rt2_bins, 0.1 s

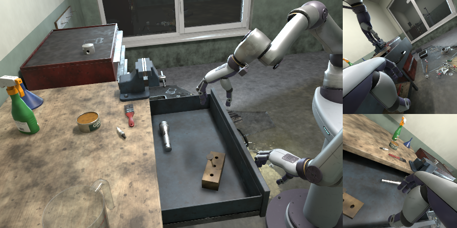R 586 165 213, -1 0 -100, 98 -22 -1, 74, tips 16 6 137, 27 96 138, 5 97 138, -16 97 134. L 391 323 25, 26 -27 -93, -65 66 -37, 64, tips 16 -12 137, 26 -91 138, 5 -92 138, -15 -92 134. Camera 597 1038 738, 15 -82 -55, -99 -13 -7

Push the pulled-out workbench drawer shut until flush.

0 128 128 128 128 128 128 75 128 128 128 128 128 128 128 128 128 128 128 128 135 130 128 128 128 130 30 128 132 128 129 124 128 128 124 128 128 125 128
